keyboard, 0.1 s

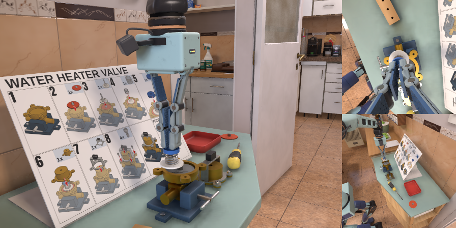R -5 165 513, 0 100 0, -83 0 56, 4. Base. Camera 1157, -1 23 97, 100 3 0

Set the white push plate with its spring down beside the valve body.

> d3 f6 s19 x4
